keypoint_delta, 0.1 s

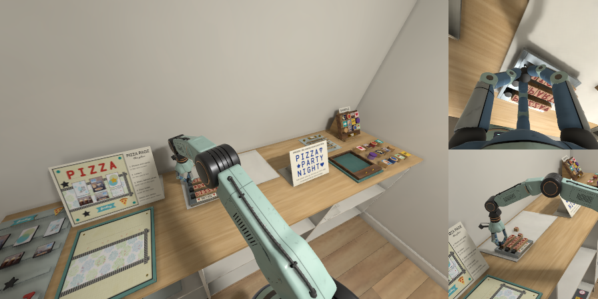R -210 660 566, 1 100 1, 94 -2 35, 16, tips 0 -12 146, 16 8 147, -15 9 146. Base. Camera 736, 0 62 79, 100 0 0

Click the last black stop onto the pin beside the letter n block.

R498506498517500507489500497t500506497i493495496m507495496
